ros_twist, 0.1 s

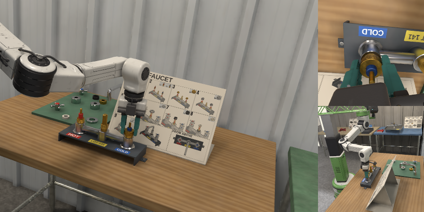R 400 -546 101, 0 1 -100, 0 100 1, 36. Base. Camera -639 -658 606, 94 2 -35, 7 -99 14

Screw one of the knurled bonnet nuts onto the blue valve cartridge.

twist: {linear: {x: 0.000, y: 0.000, z: 0.000}, angular: {x: 0.00, y: 0.00, z: 0.00}}
gripper: {position: 0.051}
cmd_vel: {linear: {x: 0.000, y: 0.000}, angular: {z: 0.00}}
